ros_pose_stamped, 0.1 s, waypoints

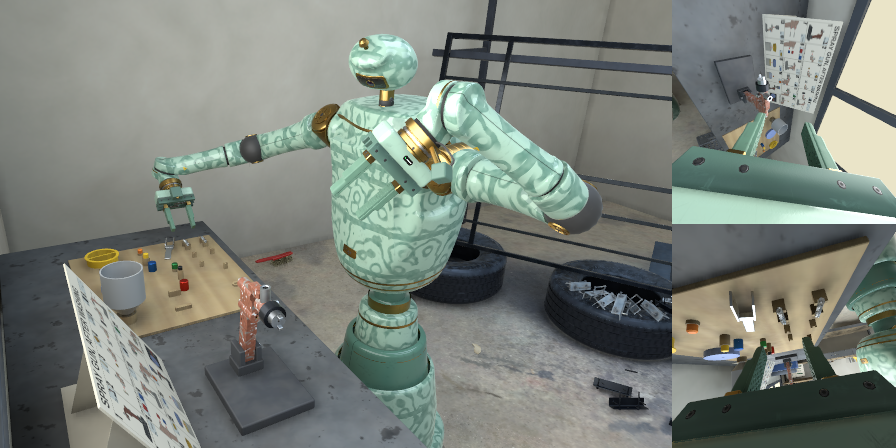R 457 -457 81, 2 76 -64, -100 2 -1, 51. L 439 402 435, 62 -35 -71, 70 -18 70, 52. Base. Camera 887 1039 708, -51 -77 -37, -84 54 4
right_pose: {position: {x: 0.4569, y: -0.4569, z: 0.0810}, orientation: {x: -0.637, y: 0.645, z: 0.292, w: 0.305}}
right_gripper: {position: 0.0505}
left_pose: {position: {x: 0.4388, y: 0.4018, z: 0.4346}, orientation: {x: 0.751, y: 0.538, z: 0.161, w: 0.348}}
left_gripper: {position: 0.0517}
base: {forward: 0.0000, left: 0.0000, turn_left: 0.000}

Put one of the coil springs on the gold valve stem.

right_pose: {position: {x: 0.4555, y: -0.4577, z: 0.0802}, orientation: {x: -0.633, y: 0.644, z: 0.296, w: 0.311}}
right_gripper: {position: 0.0235}
left_pose: {position: {x: 0.4387, y: 0.4021, z: 0.4337}, orientation: {x: 0.750, y: 0.539, z: 0.159, w: 0.350}}
base: {forward: 0.0000, left: -0.0001, turn_left: 0.000}
